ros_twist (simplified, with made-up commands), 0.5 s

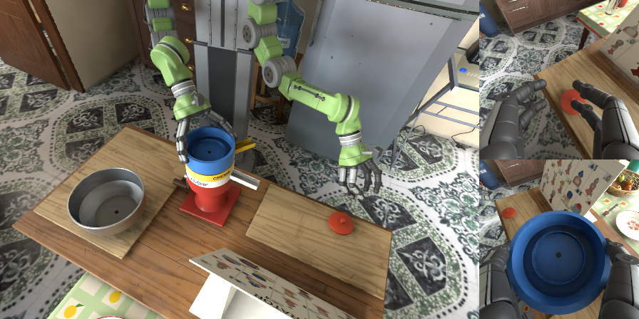R 583 157 259, 45 53 -72, 76 -65 1, 126, tips 19 -76 145, 18 73 146, -18 71 147, -18 -74 146. L 517 614 150, 51 49 -71, 69 -72 0, 40, tips 18 28 147, 18 -28 147, -18 -28 146, -18 28 146. Base. Camera 1056 337 807, -64 -12 -76, -25 97 5

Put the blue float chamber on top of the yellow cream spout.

right_twist: {linear: {x: 0.000, y: 0.001, z: -0.003}, angular: {x: 0.00, y: 0.00, z: 0.00}}
right_gripper: {position: 0.117}
right_thumb: {thumb_x: 0.000, thumb_y: 0.000, thumb_z: 0.000}
right_index: {index_x: 0.000, index_y: 0.000, index_z: 0.000}
right_middle: {middle_x: 0.000, middle_y: 0.000, middle_z: 0.000}
right_ring: {ring_x: 0.000, ring_y: 0.000, ring_z: 0.000}
left_twist: {linear: {x: 0.000, y: 0.000, z: 0.000}, angular: {x: 0.00, y: 0.00, z: 0.00}}
left_gripper: {position: 0.040}
left_thumb: {thumb_x: 0.000, thumb_y: 0.000, thumb_z: 0.000}
left_index: {index_x: 0.000, index_y: 0.000, index_z: 0.000}
left_middle: {middle_x: 0.000, middle_y: 0.000, middle_z: 0.000}
left_ring: {ring_x: 0.000, ring_y: 0.000, ring_z: 0.000}
cmd_vel: {linear: {x: 0.000, y: 0.000}, angular: {z: 0.000}}
